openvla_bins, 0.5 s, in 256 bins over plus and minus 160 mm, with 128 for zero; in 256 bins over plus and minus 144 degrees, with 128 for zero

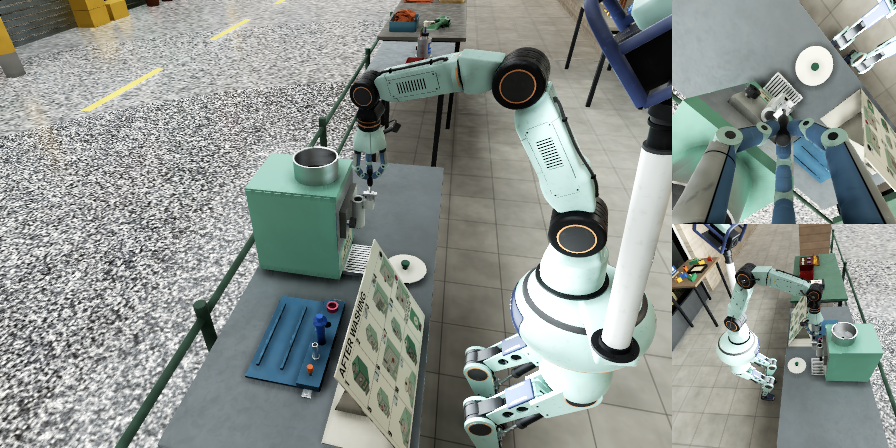R 97 -145 1233, 7 73 68, 3 68 -73, 11, tips 0 -14 146, 11 6 146, -12 7 146. Base. Camera 1714, -4 -80 -59

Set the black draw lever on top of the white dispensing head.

129 128 138 124 127 129 0 128 128 128 128 128 128 128 128 128 128 128 128
